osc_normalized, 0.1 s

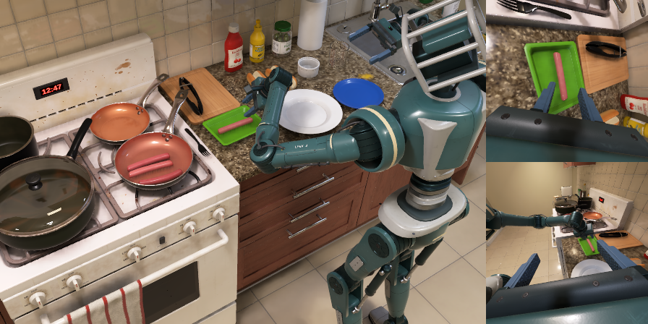R 395 -56 1263, 14 94 -31, 98 -9 16, 110. L 584 266 1025, 51 28 -81, 83 -40 39, 44. Camera -716 1143 2272, 60 -40 -69, -54 -84 2

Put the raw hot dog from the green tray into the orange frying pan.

[0.000, 0.000, 0.000, 0.000, 0.000, 0.000, -1.00, 0.015, 0.000, -0.013, -0.026, 0.008, 0.114, 0.19]
